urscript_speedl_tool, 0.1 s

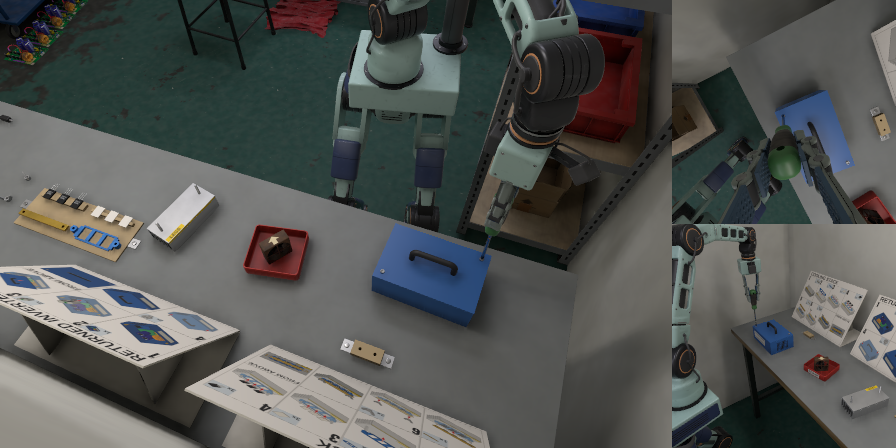R 236 632 418, 1 100 -1, -53 0 -85, 30. Base. Camera 875, -5 84 53, 100 5 0

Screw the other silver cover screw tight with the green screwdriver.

speedl(in_tool([0.001, -0.005, -0.005, 0.03, 0.02, 1.48]), a=5)
rq_move(255)
set_base([0.000, 0.000, 0.00])
